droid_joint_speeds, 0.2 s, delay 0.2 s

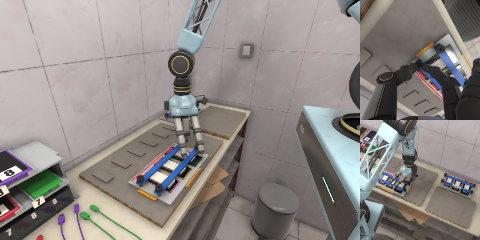R joints 37 35 21 129 -34 22 -115, 527 -161 78, 0 0 -100, -61 79 0, 11, tips 0 -18 176, 30 124 157, 0 16 178, -30 125 157. Torso joints 481. Camera 309 418 447, 33 -84 -43, -93 -37 1

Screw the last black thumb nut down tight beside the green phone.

[0.34, 0.11, 0.37, 0.00, -0.39, 0.14, -1.15, 0.99, 0.000, 0.010, 0.000, 0.000, 0.000, 0.000, 0.000, -0.014, 0.000, 0.000, 0.000, 0.000, 0.000]
